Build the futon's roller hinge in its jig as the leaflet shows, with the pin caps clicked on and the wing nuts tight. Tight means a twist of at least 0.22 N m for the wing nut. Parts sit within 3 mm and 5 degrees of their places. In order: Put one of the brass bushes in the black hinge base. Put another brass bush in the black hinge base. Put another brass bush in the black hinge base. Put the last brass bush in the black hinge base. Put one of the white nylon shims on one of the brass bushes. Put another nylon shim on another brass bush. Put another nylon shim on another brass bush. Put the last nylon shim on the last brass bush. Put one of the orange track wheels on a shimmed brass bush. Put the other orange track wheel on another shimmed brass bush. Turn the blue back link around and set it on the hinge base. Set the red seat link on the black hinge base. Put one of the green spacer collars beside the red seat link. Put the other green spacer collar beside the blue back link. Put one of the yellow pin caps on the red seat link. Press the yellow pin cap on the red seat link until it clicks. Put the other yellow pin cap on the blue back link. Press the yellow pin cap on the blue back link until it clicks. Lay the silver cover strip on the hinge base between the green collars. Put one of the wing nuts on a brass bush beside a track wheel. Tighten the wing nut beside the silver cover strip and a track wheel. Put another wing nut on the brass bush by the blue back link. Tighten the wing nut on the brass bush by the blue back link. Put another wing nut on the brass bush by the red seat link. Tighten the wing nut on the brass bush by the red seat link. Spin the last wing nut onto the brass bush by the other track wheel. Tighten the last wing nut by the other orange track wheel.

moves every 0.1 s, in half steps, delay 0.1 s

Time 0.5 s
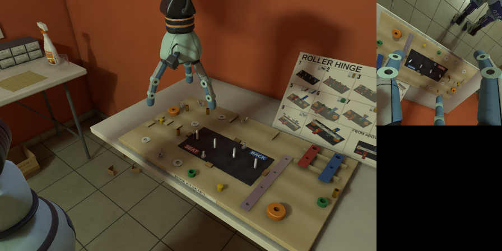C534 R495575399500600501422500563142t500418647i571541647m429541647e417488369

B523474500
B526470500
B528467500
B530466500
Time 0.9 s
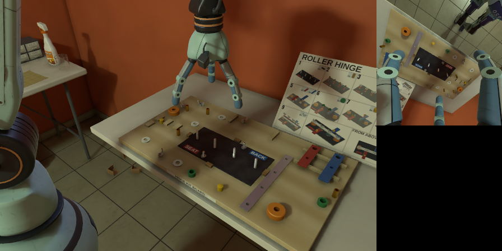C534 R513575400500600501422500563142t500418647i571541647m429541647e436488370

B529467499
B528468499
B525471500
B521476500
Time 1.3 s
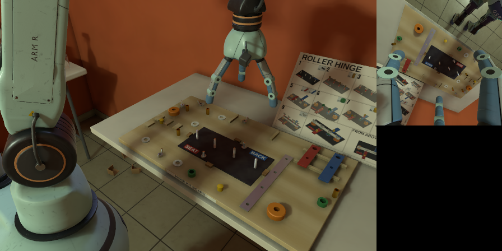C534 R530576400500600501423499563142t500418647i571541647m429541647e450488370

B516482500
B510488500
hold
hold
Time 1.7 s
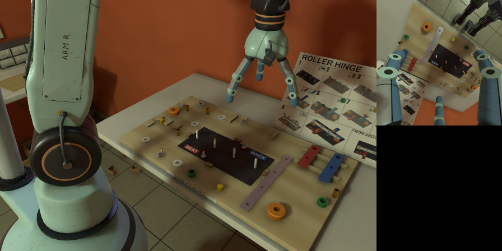C534 R540576401500600500423499563142t500418647i571541647m429541647e462488370

hold
hold
hold
hold
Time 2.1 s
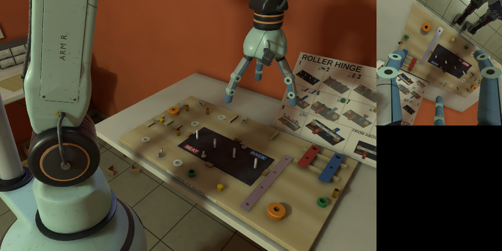C534 R539576400500600501423499563142t500418647i571541647m429541647e462488370

hold
hold
R509494498t500511500i491495500m509495500
R519488496t500512500i490494500m510494500
R535490491t500511500i490495500m510495500
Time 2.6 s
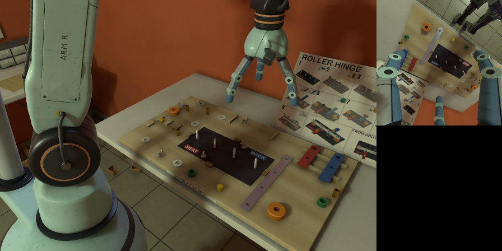C534 R540575400500600501422500563142t500420647i569540647m431540647e462488370

R548492487t500507499i491495499m509495499
R561494484500502500500t500506500i491495500m509495500
R571494482500506500500t500505500i491494500m509494500
R575496481500508500500t500506500i490494500m510494500
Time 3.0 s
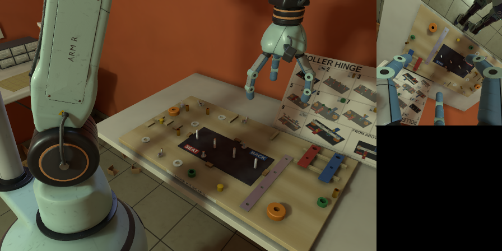C534 R552573397499600501423499564112t500434647i554532647m446532647e473492372

R575498481500510500500t500507500i490494500m510494500
R575500481500512498500t500508500i490494500m510495500
R575504481498514498500t500508500i490494500m510494500
R573514481498514498500t500508500i490494500m510494500
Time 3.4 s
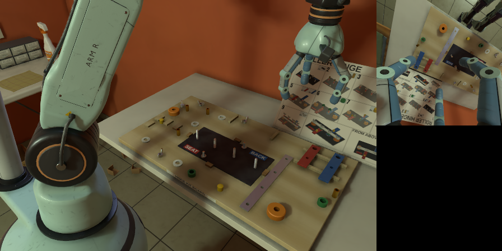C534 R566572394499600501428499569092t500441647i545526647m455526647e483497373

R569524482500514498500t500508500i490494500m510494500
R564536485500514500500t500508500i489494500m511494500
R558548486500514500500t500511500i489494500m511494500
R550560488500514498500t500512500i489494500m511494500
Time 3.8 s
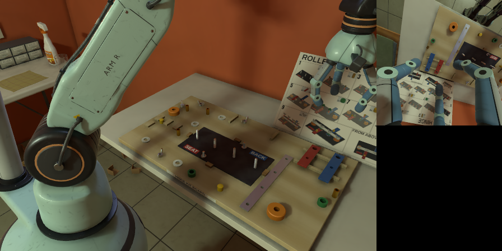C534 R582577390499600500436499577068t500451647i533519647m467519647e497506373

R541564490500514498500t500512500i489494500m511494500
R532568492500516498500t500512500i490495500m510494500
R528572492500516498500t500513500i495497500m505497500
R524572495500514498500t500513500i496498500m504498500
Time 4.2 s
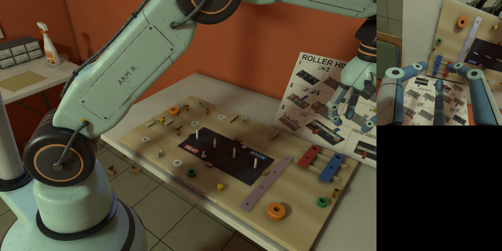C534 R591591388499600501445499583040t500465647i521512647m479512647e507515373

R519576496498514500500t500504500i497498499m503498499
R515576497498514500500t500506497i490494495m510494495
R513576497500514498500t500504500i500499500m501500500
R509576496500514498500t500508498i494496497m506496497
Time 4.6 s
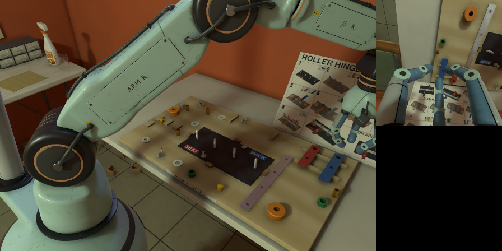C534 R596609387500600500455500589020t500477646i513508645m486508645e514524373

R507576497500514500500t500511496i489494494m510494494
R506576499500512500500t500500501i503502501m496502501
R506572499500510500500t500497502
R502564500500508498500
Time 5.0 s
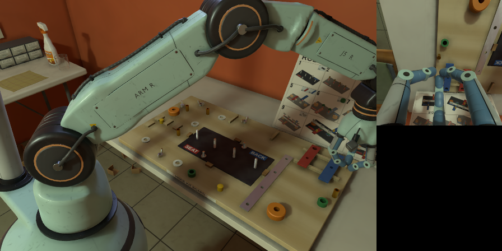C534 R597626386500600500464500593010t500484645i510506643m490506643e519531374

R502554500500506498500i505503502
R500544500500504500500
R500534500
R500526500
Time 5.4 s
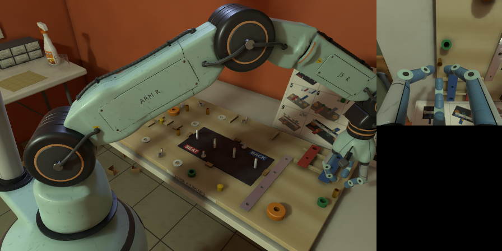C534 R598637386500600500468500595024t500480647i517510646m483510646e521536374

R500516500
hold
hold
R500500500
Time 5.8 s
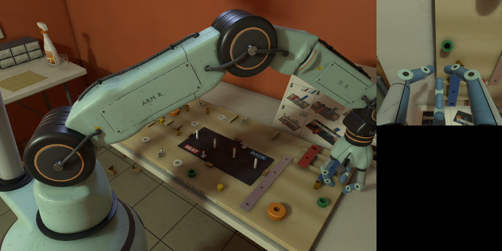C534 R598640386500600500468500595024t500480647i517510646m483510646e522537374

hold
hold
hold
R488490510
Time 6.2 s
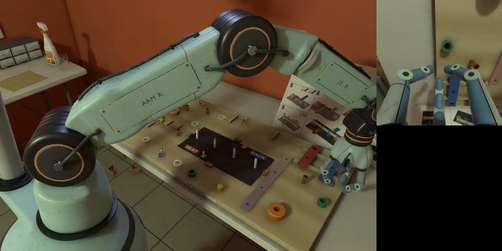C534 R598640386500600500468500595024t500480647i517510646m483510646e522537374

R475482521
R455482538
R438492553
R438502551
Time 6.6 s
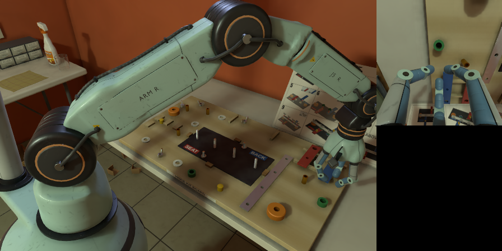C534 R592638390500600500468500595024t500480647i517510646m483510646e518532377

R449508540
R468514528
R487516514
R495514503
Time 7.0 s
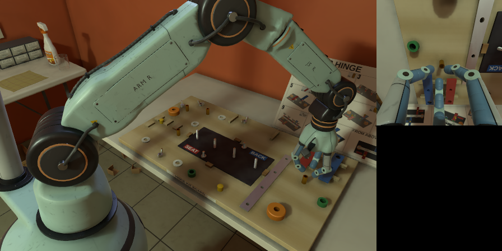C534 R581639400500600500468500595024t500480647i517510646m483510646e513526382

hold
R500500500
hold
hold
hold
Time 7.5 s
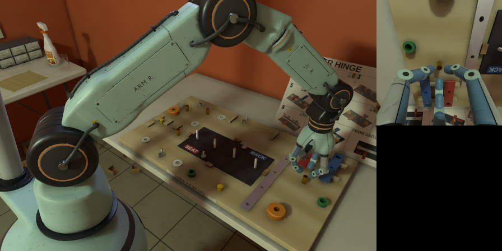C534 R581641400500600500468500595024t500480647i517510646m483510646e513527382

R498516500
R498530500
R498534500
R500526500
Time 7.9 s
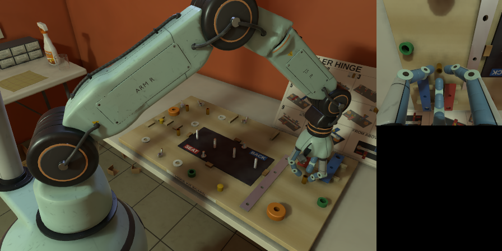C534 R580645400500600500468500595024t500480647i517510646m483510646e515529382

R500514500
hold
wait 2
Rt500505500i496498500m504498500
hold
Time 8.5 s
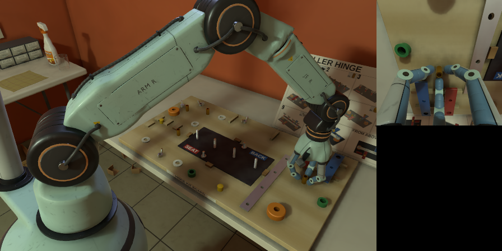C534 R580647400500600500468500595024t500480647i517510646m483510646e515530383

Rt500505500i496498500
Rt500505500i496498500m504498500
Rt500505500i496498500m504498500
Rt500505500i496497500m504498500
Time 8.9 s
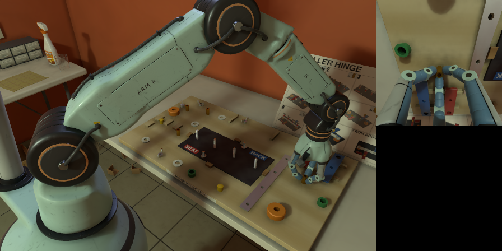C534 R580647400500600500468500595013t500486647i513508647m487508646e515530383

Rt500501500i500499500m504498500
Rt500504498i495497497m504497498
Rt500508495i490494493m509494494
Rt500512493i485492490m513492491
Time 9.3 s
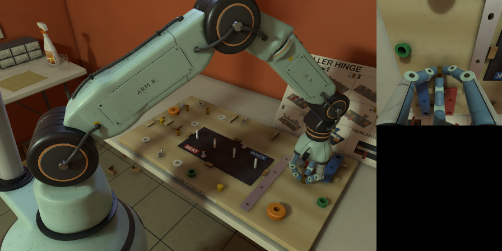C534 R580647400500600500468500595011t500488647i512507647m489507647e515530383

Rt500511494i486492492
Rm512493493
hold
hold
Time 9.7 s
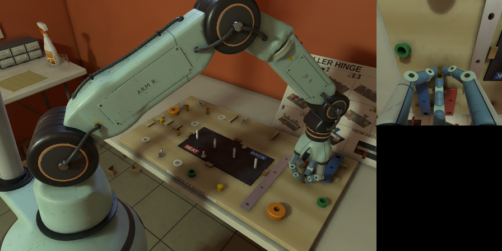C534 R580647400500600500468500595008t500489646i511507646m490506646e515530383

R498480500
R495458503
R480438510
R457428520
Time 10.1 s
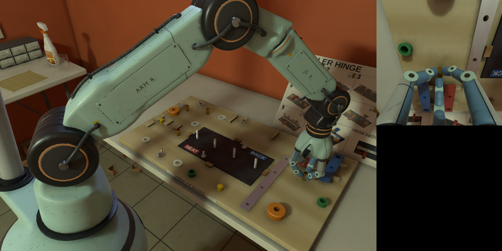C534 R579641400500600500468500595008t500489646i511507646m490506646e511524382

R432440533
R411462545500500500500
R407486546
R409498546
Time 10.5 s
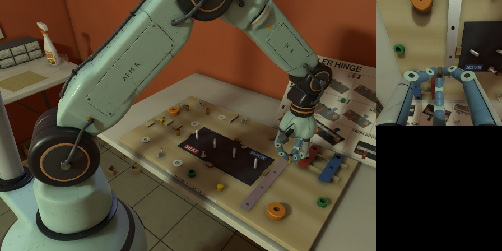C534 R564630408501600500468500595008t500489646i511507646m490506646e499512385

R423508537
R439514530
R466518517
R484520507i487491492m512495493
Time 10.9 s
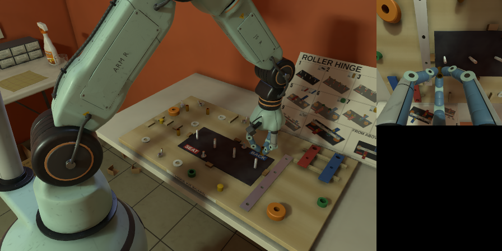C534 R549632415501600500468500595008t500489646i511507646m490506646e493508388

R496512501
R500504500
hold
hold
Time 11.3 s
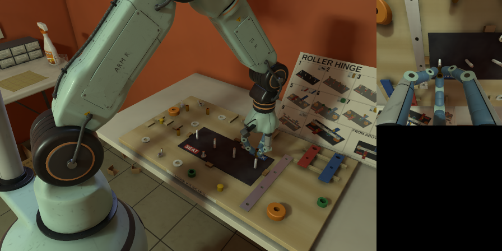C534 R547635416500600500468500595008t500489646i512506646m490507646e494509389

hold
hold
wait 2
R498502498497500504500
R498504498495500503500
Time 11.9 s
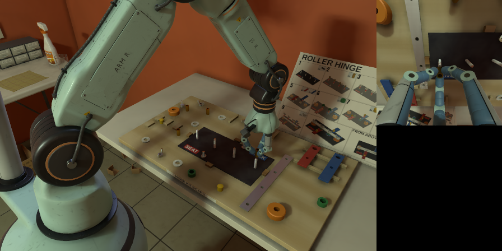C534 R547635415499600499468501595008t500489646i512506646m490507646e494509389

R500506500i486493492m511493493
R500508502
R500510500
R500510500
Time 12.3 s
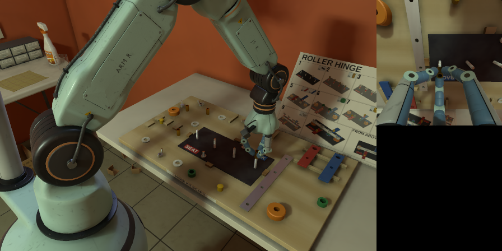C534 R547636415499600498468502595008t500489646i511507646m490506646e495511390

R500510500
R500510500
R500510500
R500512500
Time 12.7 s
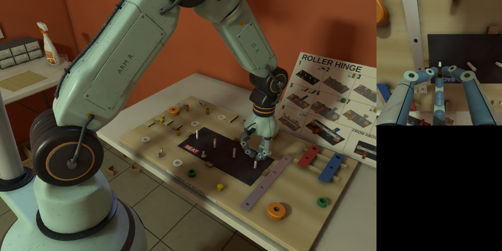C534 R547638415499600498468502595008t500489646i511507646m490506646e496511390

R500512500
R500510500
R500510500
R500512500
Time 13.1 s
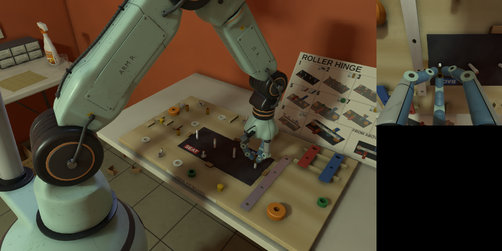C534 R547641415499600498468502595008t500489646i511507646m490506646e497513391

R500512500
R500510500
R500510500
R500510500
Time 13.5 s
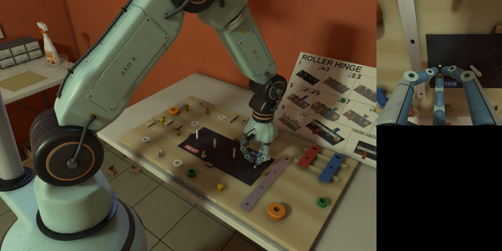C534 R547643415499600498468502595008t500489646i511507646m490506646e498514391

R500510500
R500510500
R500512500
R500508500
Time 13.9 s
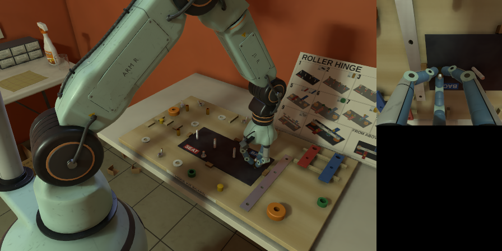C534 R547645415499600498468502595008t500489646i511507646m490506646e499515392

hold
hold
Rt501507496i489494494m508496495
R500498500t500503499i496498498m503498499
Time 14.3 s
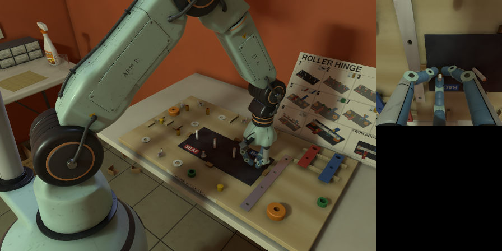C534 R547646415499600498468502595008t500489646i511507646m490506646e499516392

Rt500499500i501500500m499500500
R500498500t500497500i503502500m498501500
R500496500t500495500i504502500m496502500
R500494500t500491500i507504500m492504500
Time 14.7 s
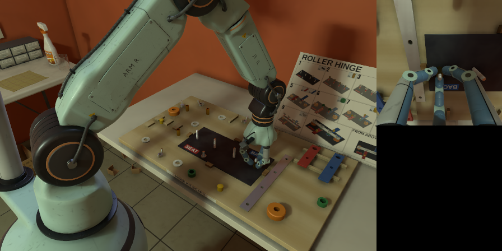C534 R547646415499600498468502595014t500486646i514508646m488507646e499516392

R500480500i505503500m494503500
R497464504t500495500
R492448517i501500500m499501501
R487444534
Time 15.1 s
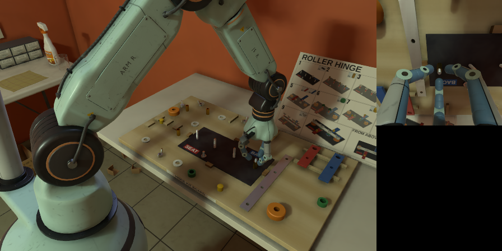C534 R547640416499600498468502595027t500479647i519511646m482510646e497513391

R476460565
R465486589
R461498600
R461500600
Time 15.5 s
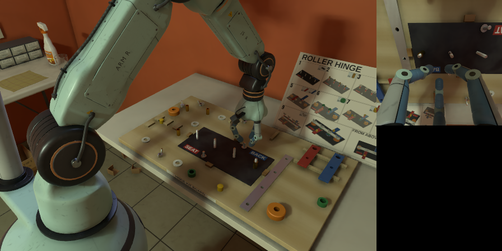C534 R540633434499600498468502595027t500478646i519511646m482511647e490511397

R458502602
R458502602502500500500
R461500600
R461500600502500498500
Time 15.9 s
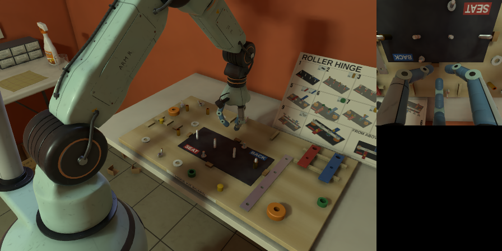C534 R531633456499600498468502595027t500478646i519511646m482511647e486516407

R461500600504500499500
R461500600
R461500600
R461502598502500498500
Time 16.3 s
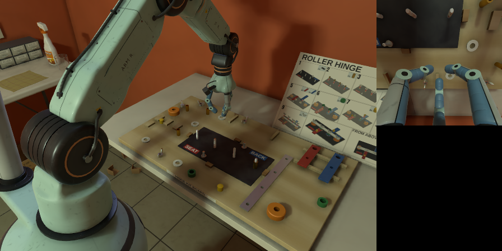C534 R523633475499600499468501595027t500478646i519511646m482511647e484521415

R461502598
R463504590
R472516568
R486530540
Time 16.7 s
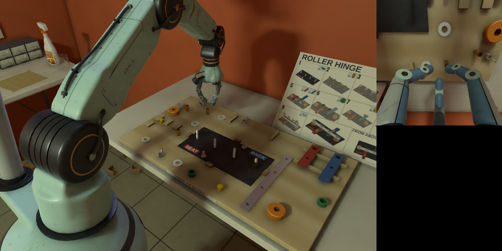C534 R515634495500600499468501595027t500478646i519511646m482511647e480531426

R494530519
R499524506
R500514500
hold
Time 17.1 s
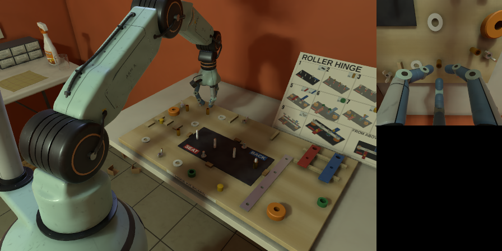C534 R514640499500600500468500595027t500478646i519511646m482511647e479537430

hold
hold
hold
R497516495t500502499i497499499m504498498
R495532495t500506498i493496497m508495496
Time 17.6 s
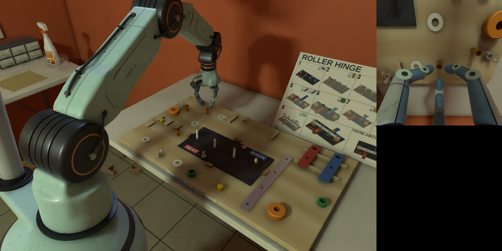C534 R513641498500600500468500595026t500479646i518510646m482510647e480538430

R497536495t500502499i498499499m503498498
R498526500t500504499i495497498m505497498
R500514500t500498501i503502502m496502502
hold
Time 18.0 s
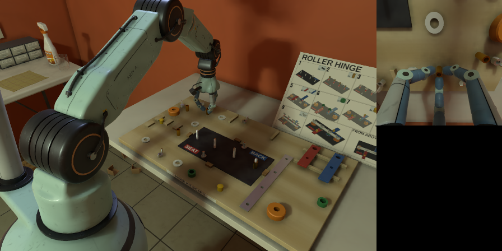C534 R513647498500600500468500595016t500483645i514508644m487507644e480540431

hold
Rt500499501
Rt500504501i496498501m503498501
Ri496498500
Rt500505500i496497500
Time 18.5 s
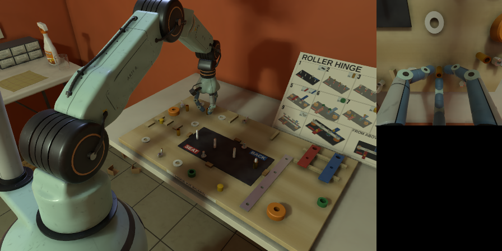C534 R513647498500600500468500595022t500481647i517510647m484509646e480540431

Rt500506500i495497500m505497500
Rt500506500i495497500m505497500
Rt500505500i495497500m505497500
Rt500503499i496498498m504498498
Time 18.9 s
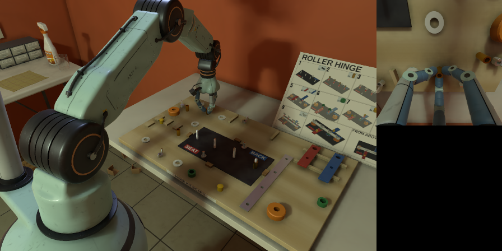C534 R513647498500600500468500595011t500488648i512507648m488507648e480540431

Rt500506496i491495494m509495494
Rt500510494i486492491m513492491
Rt500511494i485491491m514492491
Rt500511494i486492491
